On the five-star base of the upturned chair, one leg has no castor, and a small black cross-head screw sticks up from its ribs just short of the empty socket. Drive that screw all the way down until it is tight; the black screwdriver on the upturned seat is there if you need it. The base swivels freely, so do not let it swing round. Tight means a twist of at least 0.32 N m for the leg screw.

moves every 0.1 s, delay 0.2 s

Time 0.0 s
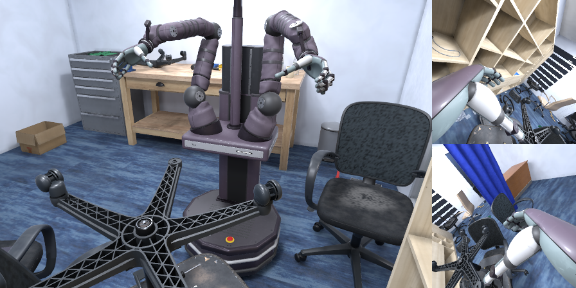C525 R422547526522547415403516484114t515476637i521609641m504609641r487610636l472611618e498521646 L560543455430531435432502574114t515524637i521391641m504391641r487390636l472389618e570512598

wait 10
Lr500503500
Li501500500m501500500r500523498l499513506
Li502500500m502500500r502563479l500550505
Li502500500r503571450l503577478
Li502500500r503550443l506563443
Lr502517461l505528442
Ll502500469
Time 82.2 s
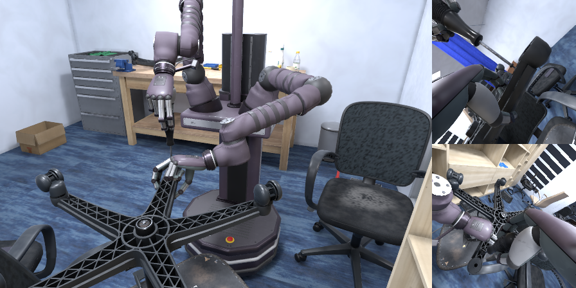C525 R465578454502600501478501403027t511519639i524559640m507563640r491537557l477536552e485491564 L462625435442577473581557489044t516491640i524434641m507430641r491464558l477464552e587561487

R500499501500577502500
R500499501500579502500
R500500501500579502500
R500500502501576502500
R500500503501566501500
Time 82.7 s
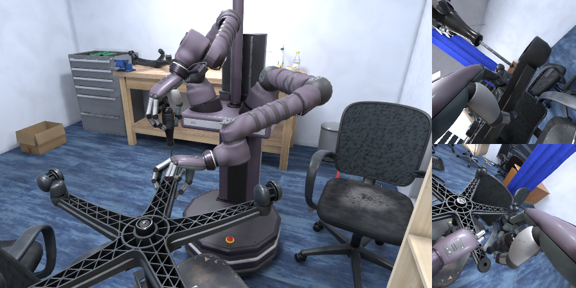C525 R464578454502600499405501470028t514519640i524560640m506563640r491537557l477536552e516513552 L462625435442577473581557489044t516491640i524434641m507430641r491464558l477464552e587560488

R500500503501547501500
R500499503501512501500
R501498503501480500500
R502494503501456500500t511527493m499487495e519471533
R501490502501442500500
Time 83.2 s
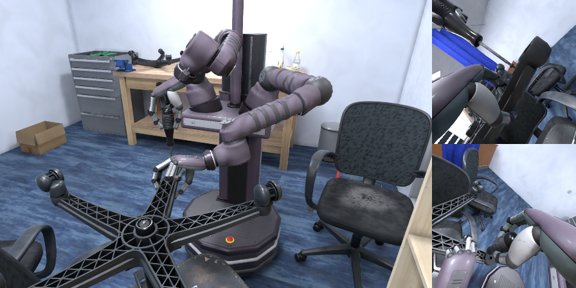C525 R464578454500600500401501512028t518518640i524561641m506561640r491537557l477536552e513523541 L462625435442577473581557489044t516491640i524434641m507430641r491464558l477464552e587560488

R501487502500433501500t504527492i497487495m500489495
R502487502499427501500t498527493m500491496
R502493503499424501500t495526493i498486495
R502497502499424500500t494526493
R502499502499430500500t494525493
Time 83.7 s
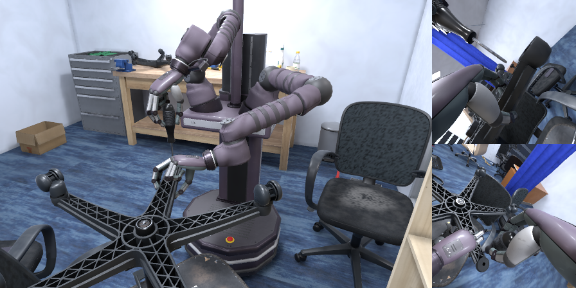C525 R465575454501600501426501433026t525519640i522562641m506560640r491537557l477536552e511502559 L462625435442577473581557489044t516491640i524434641m507430641r491464558l477464552e587560488

R502497502498437500500
R502495502498442500500t495525493
R501494501498445499500
R499493501498447499500
R499493501498445499500
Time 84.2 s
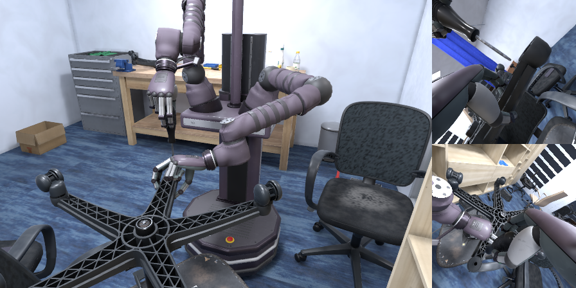C525 R466576454499600502514502401027t518519640i523562641m506562640r491537557l477536552e473489565 L462625435442577473581557489044t516491640i524434641m507430641r491464558l477464552e587560488

R499493502498439499500e441526477
R499495501499433498500
R499496501499427498500
R499498501500427497500t498525493
R497500502500434497500
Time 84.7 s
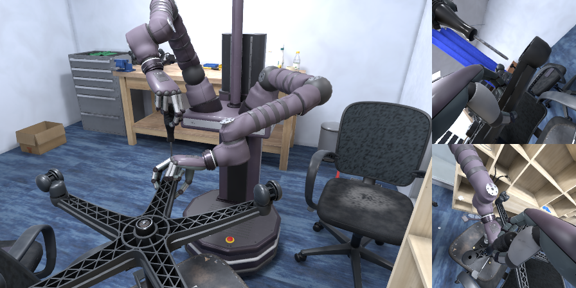C525 R466575454498600501581502441027t517519639i523562641m506562640r491537557l477536552e450499556 L462625435442577473581557489044t516491640i524434641m507430641r491464558l477464552e587560488

R497504503500448498500
R497505503500467498500i499487495m501487494
R498505502
R499503502
hold
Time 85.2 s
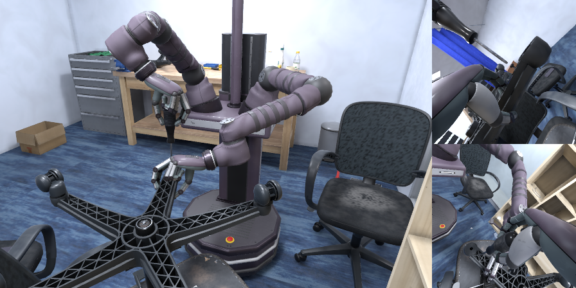C525 R465576455500600499600500505028t514519639i524561640m507563640r491537557l477536552e447516541 L462625435442577473581557489044t516491640i524434641m507430641r491464558l477464552e587560488

hold
Rt503525494i497488496
hold
hold
hold
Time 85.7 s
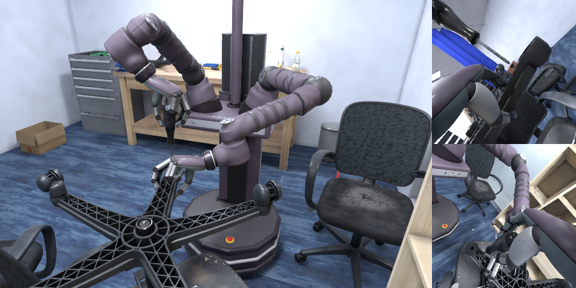C525 R465577455500600500600500506028t514519639i524561641m507563640r491537557l477536552e447516540 L462625435442577473581557489044t516491640i524434641m507430641r491464558l477464552e587560488

R499499501
R499500501
hold
Rt504526494
R500501501
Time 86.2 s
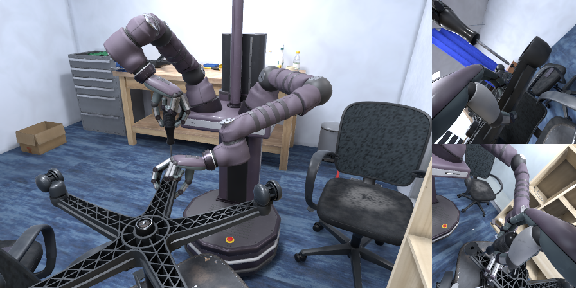C525 R465577454500600500600500506028t514519639i524561641m507563640r491537557l477536552e447517540 L462625435442577473581557489044t516491640i524434641m507430641r491464558l477464552e587560488

hold
R500502502
R499502502500502501500
R499502502500512501500
R500502501500526500500
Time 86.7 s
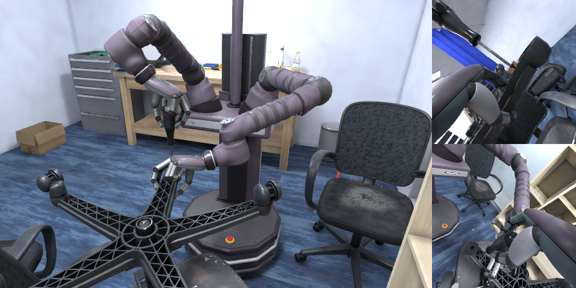C525 R465577454500600500600500505028t516519640i524561641m507563640r491537557l477536552e447516540 L462625435442577473581557489044t516491640i524434641m507430641r491464558l477464552e587560488

R500502501500546500500
R499503501500562500500
R498503502500570500500
R498503502499572500500e532454544
R497503502499567499500
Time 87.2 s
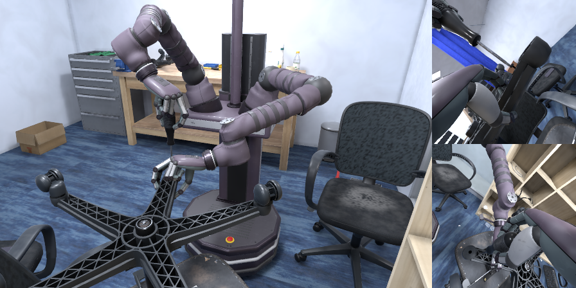C525 R465578454499600501584501446028t516519640i524561641m507563640r491537557l477536552e447502554 L462625435442577473581557489044t516491640i524434641m507430641r491464558l477464552e587561488

R498503502499561500500t501526493m499488496
R498504502499556500500
R499504502499554500500e581489507
R499504502499554500500
R499502502499555501500
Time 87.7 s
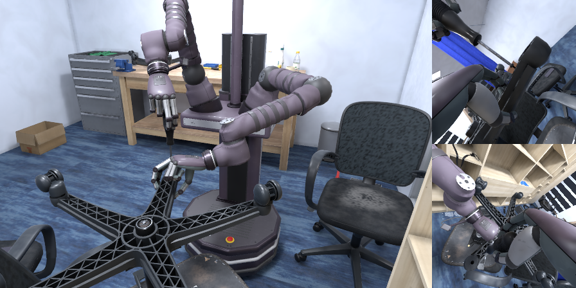C525 R465578454501600501505501400028t515519640i523561640m507563640r491537557l477536552e469490564 L462625435442577473581557489044t516491640i524434641m507430641r491464558l477464552e587561487

R499501501500562501500
R498501501500569502500t507526493
R499500501500575502500t511526493i498490497
R499500501500578502500
R500500502500580502500t512526493m499486495
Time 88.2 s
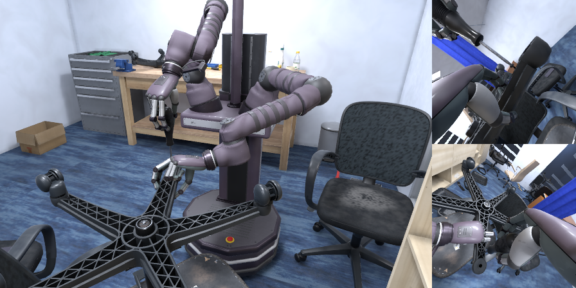C525 R464578454502600500424501435027t509519639i524560640m507564640r491537557l477536552e510502559 L462625435442577473581557489044t516491640i524434641m507430641r491464558l477464552e587561487

R499501502500579501500
R499501503501570501500t513526493i497489496
R499501503501555501500
R500500503501523501500
R501499503501489500500
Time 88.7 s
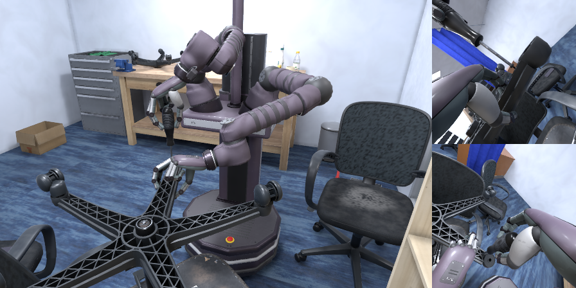C525 R464578454500600499403500524027t512520639i523560641m507564640r491537557l477536552e514525540 L462625435442577473581557489044t516491640i524434641m507430641r491464558l477464552e587560488

R501495503501462500500
R501491502500446500500
R501489502500436500500
R501487502499429500500
R501492503499424500500t498526493i498486495m500490495
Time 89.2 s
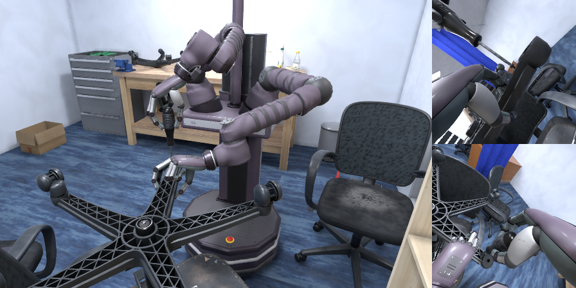C525 R464577454501600500403501475027t522519639i523562641m506561640r491537557l477536552e518515550 L462625435442577473581557489044t516491640i524434641m507430641r491464558l477464552e587560488

R502496503499423500500
R502498502499428500500t496526493i499486495
R502497502498434500500
R501495501497439500500
R500493501497443499500e404492503
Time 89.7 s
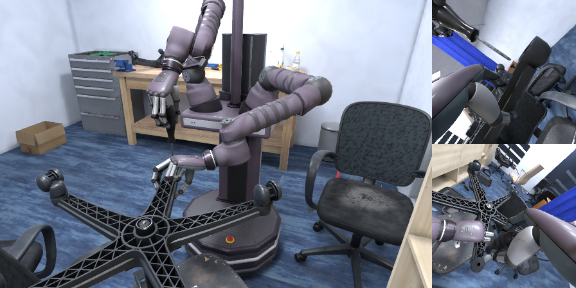C525 R465576454500600503471503404027t520519639i524562641m507562640r491537557l477536552e491492564 L462625435442577473581557489044t516491640i524434641m507430641r491464558l477464552e587560488

R499492501497445499500e415504496
R499492502498444499500t498525493e427515488
R499494502499439499500e436525478
R499494502499433498500e447535466
R499496501499428498500
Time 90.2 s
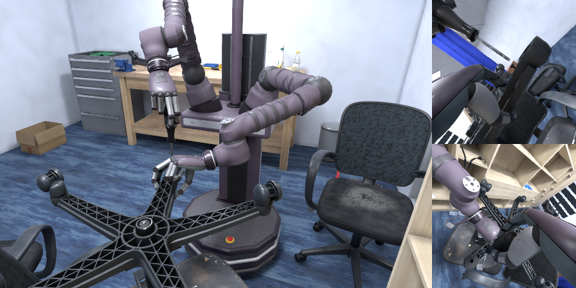C525 R466575455498600501550502413028t517519639i524561641m507563640r491537557l477536552e458493562 L462625435442577473581557489044t516491640i524434641m507430641r491464558l477464552e587560488

R498497501499427497500
R497500502500434497500
R496503502500446498500
R497505503501465498500
R498505502
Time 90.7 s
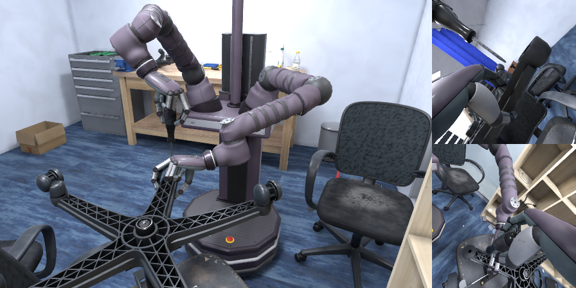C525 R466575454499600499599501490028t516520639i524561641m507563640r491537557l477536552e448511544 L462625435442577473581557489044t516491640i524434641m507430641r491464558l477464552e587560488

hold
R499501502
hold
hold
hold
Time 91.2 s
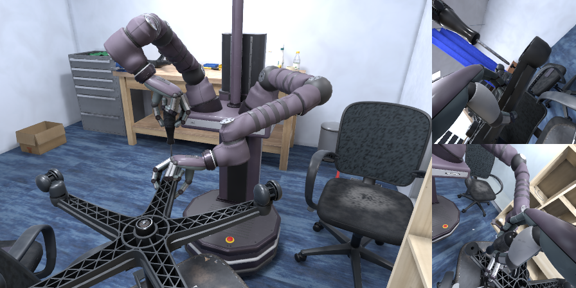C525 R465577455500600500600500506028t516520639i524561641m507563640r491537557l477536552e448516540 L462625435442577473581557489044t516491640i524434641m507430641r491464558l477464552e587560488

hold
hold
R499499502
hold
R499500502
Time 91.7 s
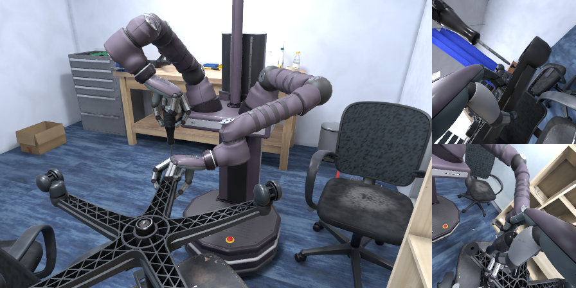C525 R465577455500600500600500506028t516520639i524561641m507563640r491537557l477536552e448516540 L462625435442577473581557489044t516491640i524434641m507430641r491464558l477464552e587560488

R500501501
R500502501
R500502501
R500502502499502500500
R500501502499512500500
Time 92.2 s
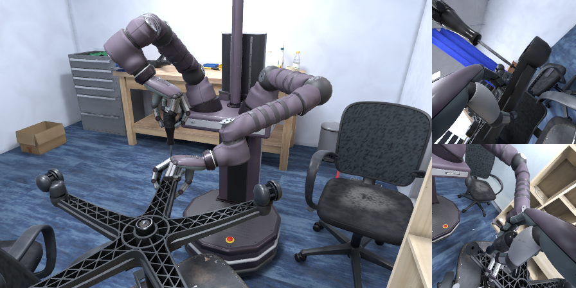C525 R465578455500600500600500506028t516520639i524561641m507563640r491537557l477536552e448516540 L462625435442577473581557489044t516491640i524434641m507430641r491464558l477464552e587560488

R500500501500526500500
R500500501500546501500
R500500500500562500500
R499500501499571500500
R497501501499574500500t510525494i497488496m499485495e534454545
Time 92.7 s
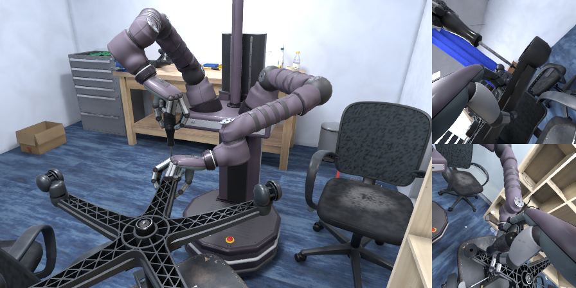C525 R466578454499600501593501464027t509520639i524560640m507564640r491537557l477536552e447506550 L462625435442577473581557489044t516491640i524434641m507430641r491464558l477464552e587560488

R497501501499569500500
R497501501499562500500t513525494i497489496
R498501502499557500500
R498502502499554501500t514526494
R499502502500554501500e597503500
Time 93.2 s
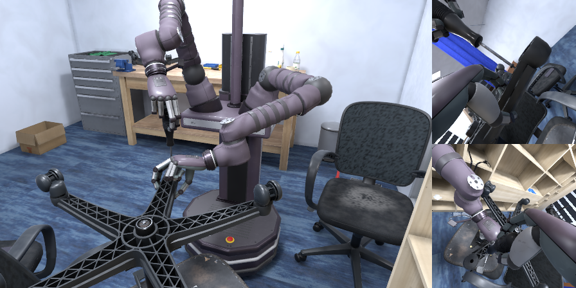C525 R465578454501600501526501403027t509520639i524560640m507564640r491537557l477536552e464491564 L462625435442577473581557489044t516491640i524434641m507430641r491464558l477464552e587561488

R499501501500556502500
R499501501500562502500
R499500501500568502500
R499500501500573502500t512527493m499487495
R500500501500577502500
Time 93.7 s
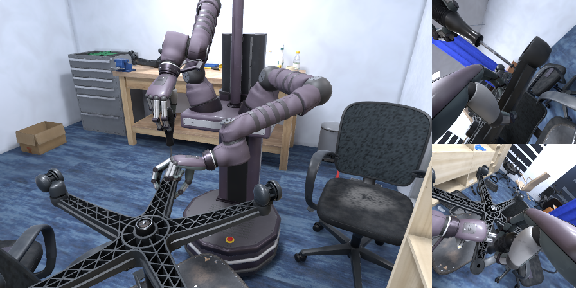C525 R464578454502600500447501415027t512519639i524560640m507563640r491537557l477536552e504498561 L462625435442577473581557489044t516491640i524434641m507430641r491464558l477464552e587561487

R500500501500579502500
R500500502501578502500
R500501502501569501500t512527493i497488496
R500500503501555501500 Lt501468493i498514496m498516495
R500500503501523501500
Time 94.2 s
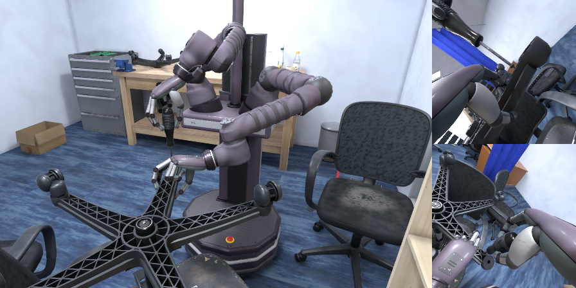C525 R464578453501600499400501505028t514519639i524560641m507563640r491537557l477536552e517523544 L462625435442577473581557489044t516491640i524434641m507430641r491464558l477464552e587560488

R501499503501489500500
R501495503501461500500
R501491502501446500500
R501488502500436500500t503527493i498486495m499489496
R502487502500429500500t498526493m499491497
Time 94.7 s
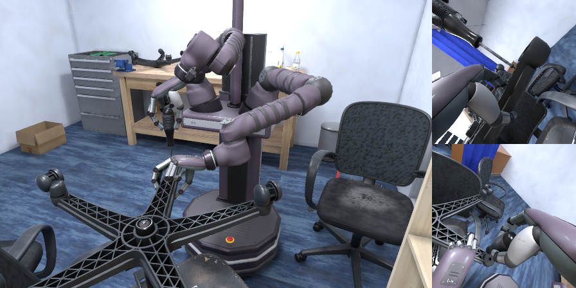C525 R464577454501600500401501485026t525519640i523562641m507560639r491537557l477536552e518521546 L462625435442577473581557489044t515491640i524434641m505430641r491464558l477464552e587560488

R502492503499424501500t495526493
R502496503499423501500
R502498502499428501500t495526493
R502498502498434500500
R502496501498439499500
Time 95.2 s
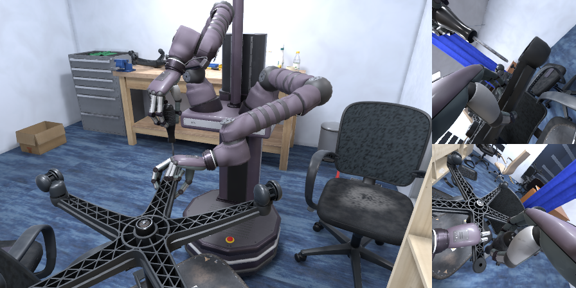C525 R465576454500600502454502411027t522519640i523562641m506561640r491537557l477536552e501495563 L462625435442577473581557489044t516491640i524433641m505430641r491464558l477464552e587561488

R500494501498442499500t497525493e403490503
R499493501498444499500
R499493501498443499500
R499494501498439499500
R499494501498434498500
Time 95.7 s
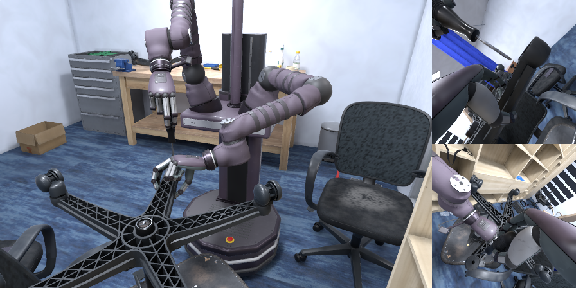C525 R466576455499600502535502406027t518519640i523561641m506562641r491537557l477536552e464491563 L462625435442577473581557489044t516491640i524433641m505430641r491464558l477464552e587561488

R498495501499428498500t499525493i498486495m500488495 Lt500469493m500516494
R498497502500427498500
R497500502500433498500
R497504502500446498500
R497506502500465498500
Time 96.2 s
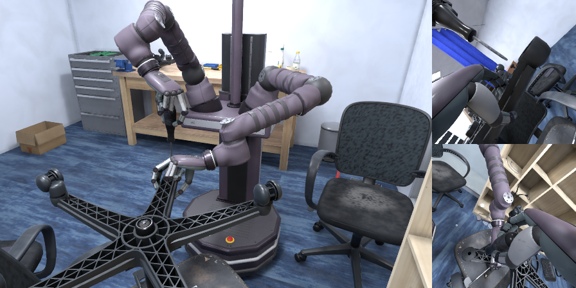C525 R466575454498600500597502475027t516519639i524561641m506562641r491537557l477536552e448507548 L462625435442577473581557489044t516491640i524433641m505430641r491464558l477464552e587560488

R497506502
hold
Rt499525493i498487495
hold
L500498501
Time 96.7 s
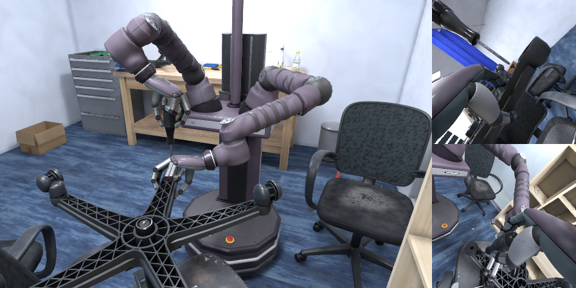C525 R465577454500600499600500506027t516519639i524561641m506562641r491537557l477536552e448516540 L462625435442577473581557489044t516491640i524433642m506430641r491464558l477464552e587560488

hold
R500499502
hold
R500499502
hold
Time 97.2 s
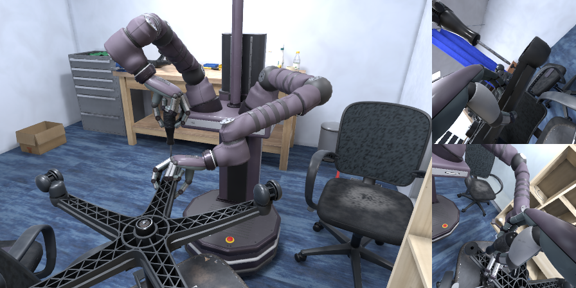C525 R465577454500600500600500506027t514519639i524561641m506563641r491537557l477536552e448516540 L462625435442577473581557489044t516491640i524433642m506430641r491464558l477464552e587560488

R501500501
hold
R501501502
R500501502t503525493m500487494
R500502502
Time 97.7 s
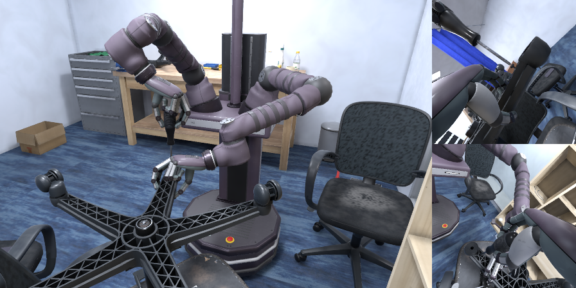C525 R466577454500600500600500505027t514519639i524561641m506563641r491537557l477536552e449516540 L462625435442577473581557489044t516491640i524433642m506430641r491464558l477464552e587560488

R500502502
R500502501500508500500
R499501501500520500500e499485513 Lt499469493
R499500500500538500500
R499500500500555500500
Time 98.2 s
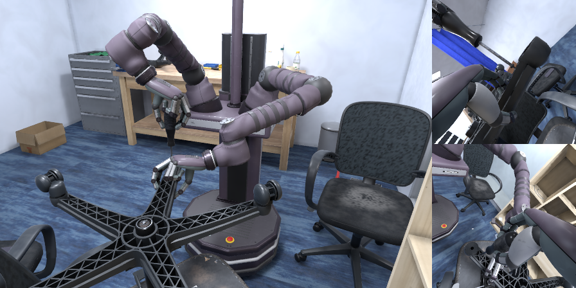C525 R466578454500600500600500498027t515519639i524561641m506563640r491537557l477536552e448514542 L462625435442577473581557489044t515491640i524433642m506430641r491464558l477464552e587560488

R499500501500568500500
R498500502499574500500
R497501502499572500500t509525494
R497501502498565500500t511525494e553467529
R498501502499559500500
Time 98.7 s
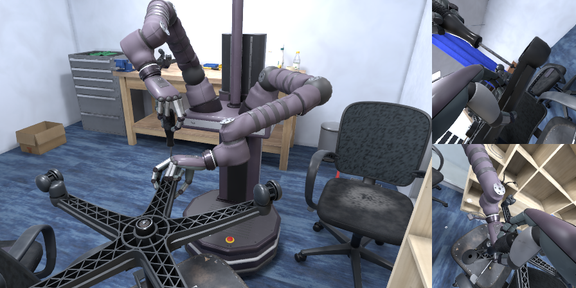C525 R465579454499600501561501421027t508520639i524559640m506564640r491537557l477536552e455496559 L462625435442577473581557489044t515491640i524433642m505430641r491464558l477464552e587561488

R499501502499557500500t513526494
R499501502500556501500
R499501501500557501500
R499501501500561502500
R499500501500568502500t512526493i497489496
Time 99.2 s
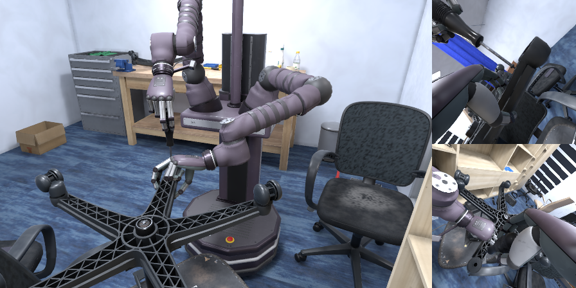C525 R465579454502600501485501401027t510519639i524559640m506563640r491537557l477536552e485491564 L462625435442577473581557489044t515491640i524433642m505430641r491464558l477464552e587561487

R500500501500573502500
R500499501500577502500t513527493
R501500501500578502500
R501500501501579502500
R500500502501571502500
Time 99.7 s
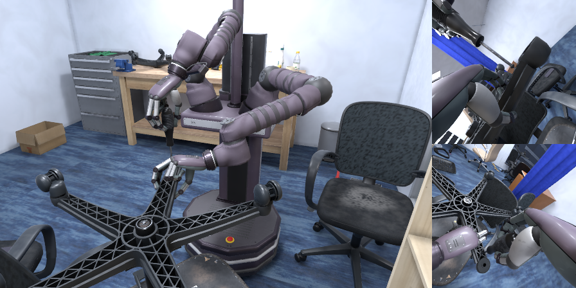C525 R464579454502600499405501470028t513519639i524560640m506563640r491537557l477536552e519513553 L462625435442577473581557489044t515491640i524433642m506430641r491464558l477464552e587560488

R500500503501560501500
R500500504501530501500e484526474
R500499503501496500500
R501496503501465500500
R502492502501448500500
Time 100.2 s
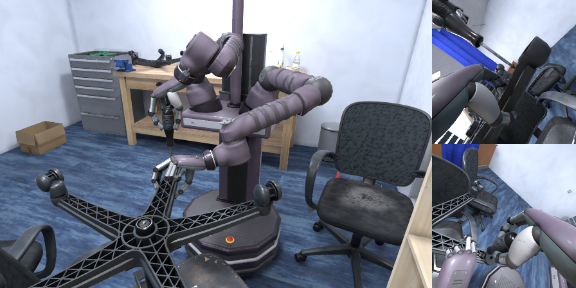C525 R464579454500600499403500523028t515519639i523560640m506562640r491537557l477536552e515528539 L462625435442577473581557489044t515491640i524433642m506430641r491464558l477464552e587560488

R502488502500437500500i498487495m500489496
R502487502500430500500t500527493i498486495m500491497
R501491503500426501500
R502496503499425501500t496526493
R502498502499428501500
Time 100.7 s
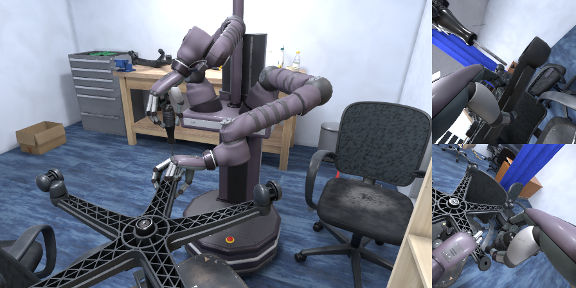C525 R464575454501600501419502442027t523519639i523562641m506561640r491537557l477536552e516508556 L462625435442577473581557489044t515491640i524433642m506430641r491464558l477464552e587560488

R502499502498432500500
R502497502498436500500t497525493m500490495
R502495502498440499500e397485505
R501492501498442499500e409500497
R500491501498442499500t498525493
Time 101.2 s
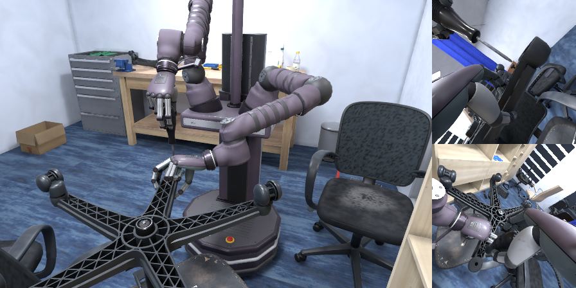C525 R465577455499600502501502400027t519519639i523562641m506562640r491537557l477536552e479490564 L462625435442577473581557489044t515491640i524433642m506430641r491464558l477464552e587560488

R499493501498438499500
R499494501498433498500
R499495501499428498500
R498496502499426497500
R498499502500433497500
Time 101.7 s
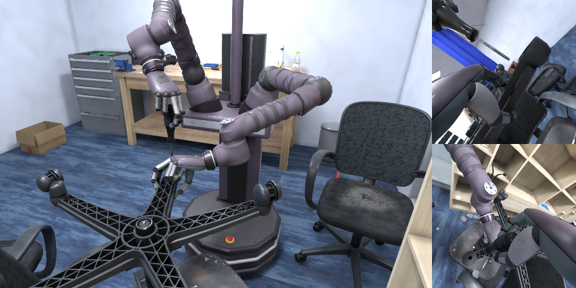C525 R466575454498600501578502438027t517520639i523561641m506563640r491537557l477536552e453498556 L462625435442577473581557489044t515491640i524433642m506430641r491464558l477464552e587560488

R497503502500444498500
R497505502500463499500t499525493m501488495
R498506502
Lt498469493i498515496
R499501502
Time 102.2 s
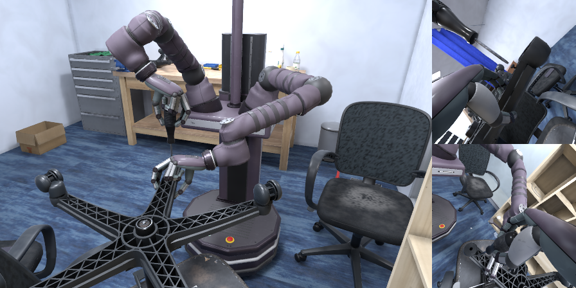C525 R465577454500600499600500504028t515519639i524561641m507563640r491537557l477536552e449515540 L461625435442577473581557489044t515491640i524433642m505430641r491464558l477464552e587560488

R500500502501500500500
hold
hold
hold
hold
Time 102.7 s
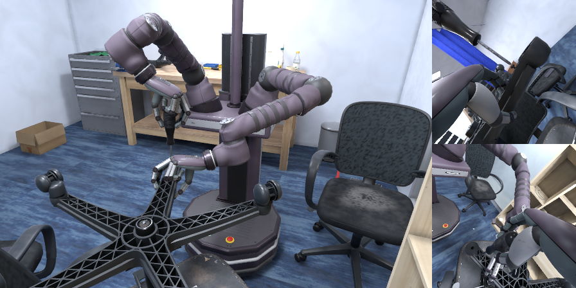C525 R465577455500600500600500505028t514519639i524561641m507563640r491537557l477536552e450516540 L462625435442577473581557489044t515491640i524433642m505430641r491464558l477464552e587561488

hold
Rt503525494
R500498501
hold
R500499501
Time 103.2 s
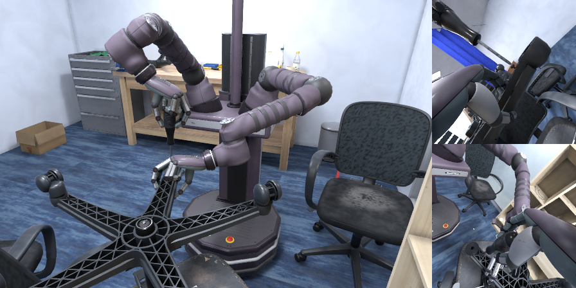C525 R465577455500600500600500505028t515519639i524561641m507563640r491537557l477536552e450516540 L462625435442577473581557489044t515491640i524433642m505430641r491464558l477464552e587561488

R500500501
R500501501
R500501501
R500502501
R500502502499502500500
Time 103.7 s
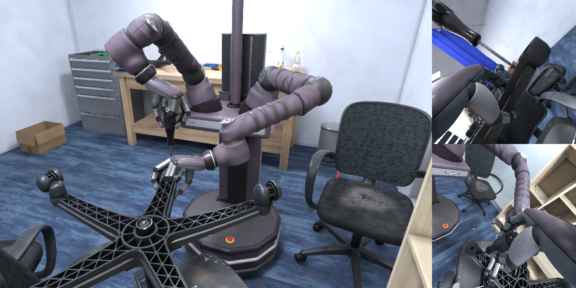C525 R465578454500600500600500505028t515519639i524561641m507563640r491537557l477536552e450516539 L462625435442577473581557489044t515491640i524433642m505430641r491464558l477464552e587561488

R500502501499512500500
R499500501500526500500e497478519
R499500501500545500500
R499500501500561500500
R498500502499571500500t505526493m499487495
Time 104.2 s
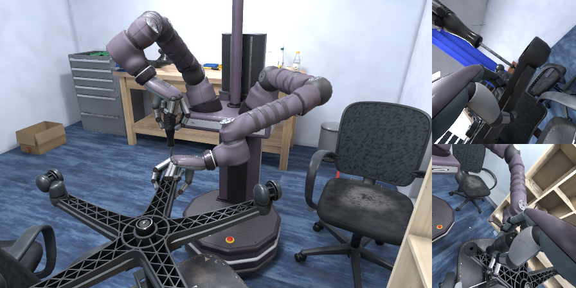C525 R466579454499600501596501473028t513519639i524560641m507563640r491537557l477536552e449510545 L462625435442577473581557489044t515491640i524433642m505430641r491464558l477464552e587561488

R497500502499574499500
R497500502498570500500t512526494i498489496e547462537
R498501502499564500500
R499501502499560500500
R499502502499559500500t512526494
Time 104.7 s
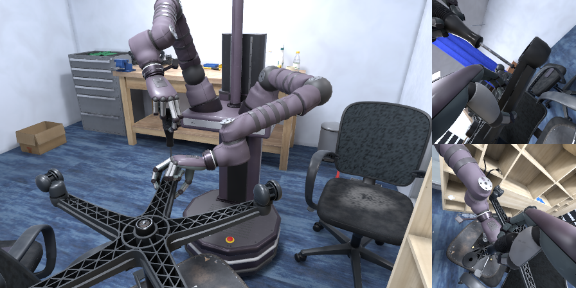C525 R465579454500600501540501408027t510519639i524559640m507564640r491537557l477536552e462492562 L462625435442577473581557489044t515491640i524433642m505430641r491464558l477464552e587561488

R499501502499558501500e605510499
R498501502500561502500t513526493i497489496
R498500501500566502500
R499500501500572502500
R500499501500576502500
